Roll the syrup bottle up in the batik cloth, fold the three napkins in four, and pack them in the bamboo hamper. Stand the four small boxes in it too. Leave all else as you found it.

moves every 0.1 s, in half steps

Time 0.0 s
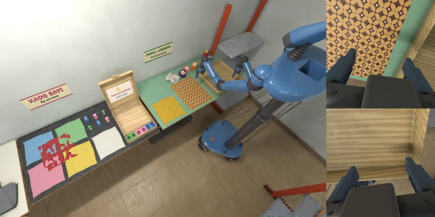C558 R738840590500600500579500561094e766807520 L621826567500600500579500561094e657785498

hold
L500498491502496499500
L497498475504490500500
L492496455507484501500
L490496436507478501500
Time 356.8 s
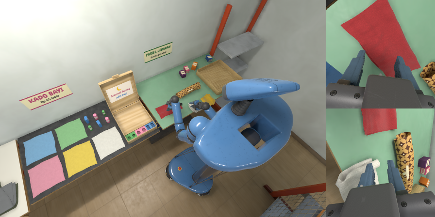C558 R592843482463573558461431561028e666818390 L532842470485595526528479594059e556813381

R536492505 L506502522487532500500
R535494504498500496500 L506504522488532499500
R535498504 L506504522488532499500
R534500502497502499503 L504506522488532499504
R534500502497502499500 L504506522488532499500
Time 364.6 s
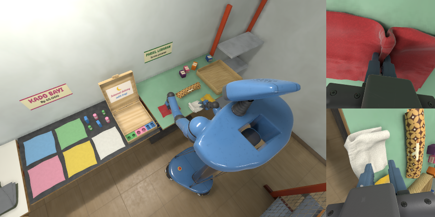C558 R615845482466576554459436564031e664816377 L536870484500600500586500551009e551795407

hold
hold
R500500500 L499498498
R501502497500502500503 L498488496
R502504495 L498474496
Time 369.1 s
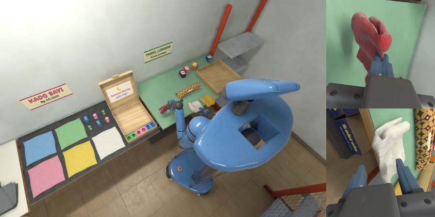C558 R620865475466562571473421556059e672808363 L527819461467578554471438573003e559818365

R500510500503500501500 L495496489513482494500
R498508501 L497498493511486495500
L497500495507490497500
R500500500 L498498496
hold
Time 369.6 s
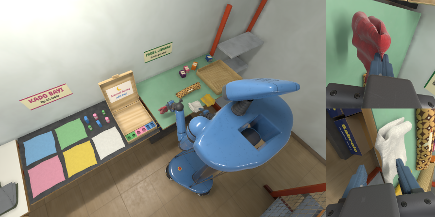C558 R620867475466561572474421555059e672808363 L526818459464575556461433563003e560819361

hold
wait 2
R498500505501500502500
R496500511
R492498517503500501500
R490496520
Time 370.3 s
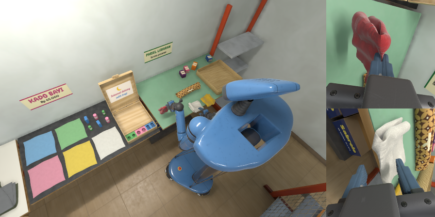C558 R619867477465560572474420554059e671809365 L526818459464575556461434564003e560819361

R489498523503500501500
R488498526
R488496526503502501500
R489496523
R490498516501500502500
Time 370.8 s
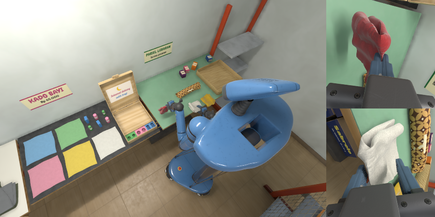C558 R616866484465558574475418552059e669812371 L526818459464575556461434564003e560819361

R494498511501500502491
R497498504
R501500497500500500481
R502500495
R502498495500500500491
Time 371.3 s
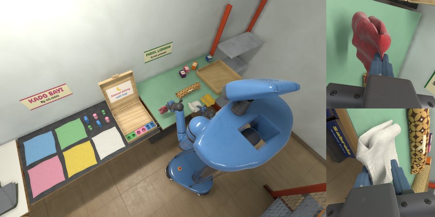C558 R615866485465557574476418552040e669813371 L526818459464575556461434564003e560819361

hold
R501500497
R502502499502500499492
R500502500
hold
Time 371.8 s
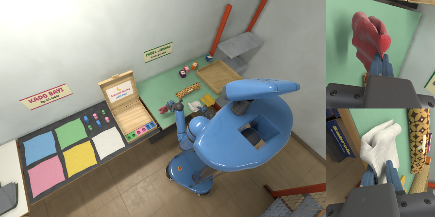C558 R615866484465557574476418551023e670812371 L526818459464575556461434564003e560819361

hold
hold
R500500500498500501493
hold
R500498500
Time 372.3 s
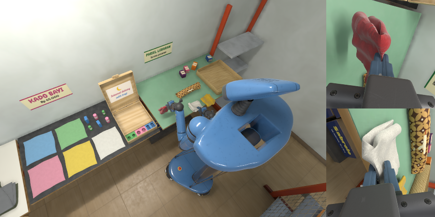C558 R615866484465557574476418552016e669813371 L526818459464575556461434564003e560819361

hold
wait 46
R499500498500500500492
R501502497500500500492
R501502497500500500492
hold
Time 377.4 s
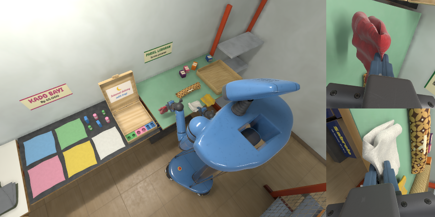C558 R615866484465557574476418552008e670812371 L526818459464575556461434564003e560819361

hold
R500500500500500500495
hold
hold
hold
R497490504
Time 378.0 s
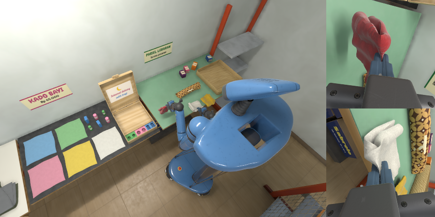C558 R615867484465557574476418552006e670812371 L526818459464575556461434564003e560819361

R492478511
R486468518502498499500
R482460522
R478452524
R476448524497500499500
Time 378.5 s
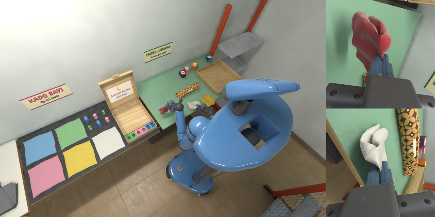C558 R611857489464557574475418551006e669814375 L526818459464575556461434564003e560819361

R475448523495500498500
R475448523495500498500
R475448523495500498500
R475448523494500496500
R474446521494500496500
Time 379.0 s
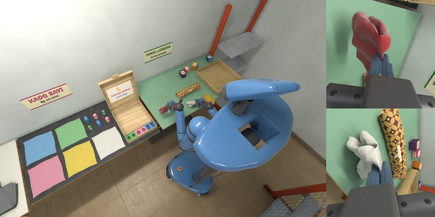C558 R605843495466562571473421555006e665818385 L526818459464575556461434564003e560819361

R475446518495500498500
R477446517495498498500
R476446516494498496500
R478444515494498496500
R477444513494498496500
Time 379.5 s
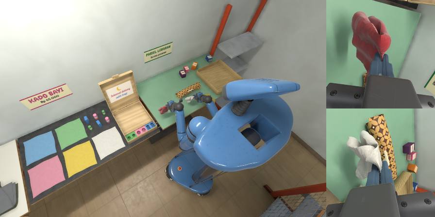C558 R598828500467566567470425559006e657820398 L526818459464575556461434564003e560819361

R479446512494496496500
R482452509495496498500
R487462506495498498500
R491472504
R496484502
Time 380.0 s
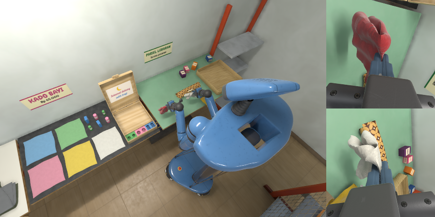C558 R594816502467570563467429562006e650820410 L526818459464575556461434564003e560819361

hold
R500500500
hold
hold
hold
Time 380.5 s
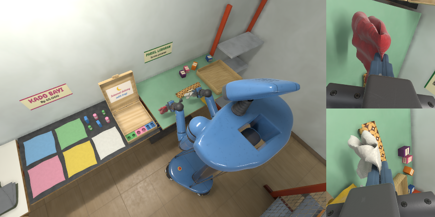C558 R594816502467570563467429562006e650820410 L526818459464575556461434564003e560819361

hold
hold
hold
hold
hold
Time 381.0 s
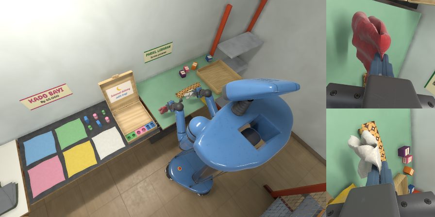C558 R594816502467570563467429562006e650820410 L526818459464575556461434564003e560819361

hold
hold
hold
hold
hold
B500498500
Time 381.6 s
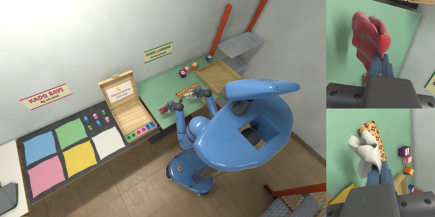C558 R594816502467570563467429562006e650820410 L526818459464575556461434564003e560819361

B500495500
B500490500
B500485500
B500480500
B500476500
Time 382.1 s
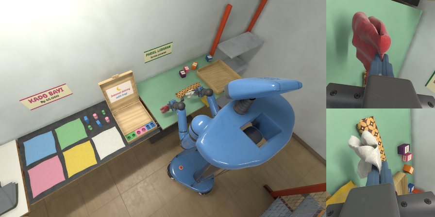C558 R597816504467570563467429562006e655820413 L530818462464575556460434563003e565819365

B500472500
B500468500
B500464500
B500460500
B500456500
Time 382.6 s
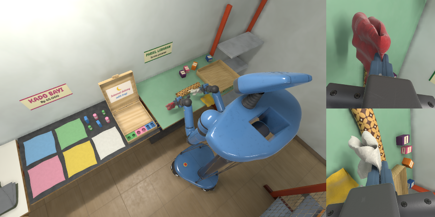C558 R614816515467570563467429562006e670820423 L547818473464575556461434563003e581819375

B500452500
B500449500
B500447500
B500445500
B500443500
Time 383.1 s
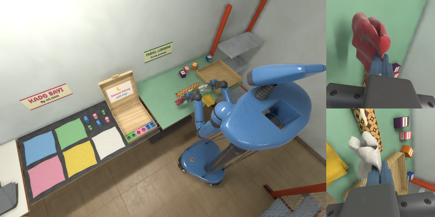C558 R635816529467570563467429562006e694820439 L568818486464575556461434564003e604819390

B501441500
B501440500
B500439500
B500438500
B500438500
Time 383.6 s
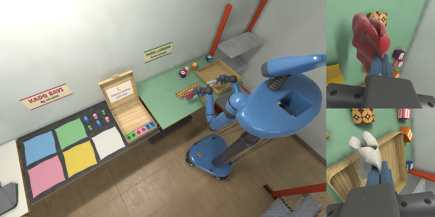C558 R666816549467570563467429562006e722820457 L599818506464575556461434564003e632819408

B500438500
B500439500
B500440500
B500442500
B500442500
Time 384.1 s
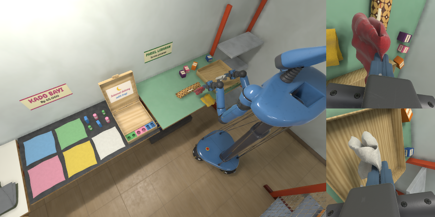C558 R694816567467570563467429562006e750820475 L627818525464575556461434564003e660819427

B500445500
B500447500
B500450500
L497500499 B500453500
B500456500
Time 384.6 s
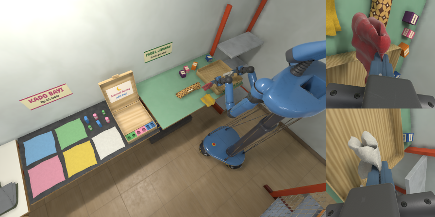C558 R719816583467570563467429562006e774820491 L651818540464575556461434564003e685819442

B500460500
B500464500
B500468500
B500472500
B500476500
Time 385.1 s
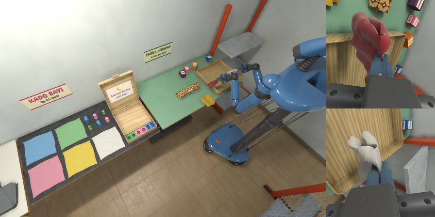C558 R734816593467570563467429562006e790820501 L666818550464575556461434564003e701819453

B500481500
B500486500
B500491500
B500495500
hold
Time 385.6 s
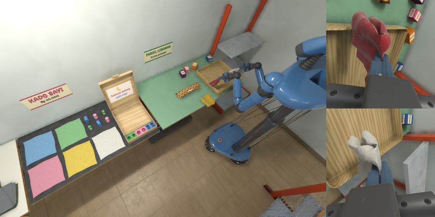C558 R741816597467570563467429562006e796820505 L673818555464575556461434564003e707819456

hold
hold
hold
hold
hold
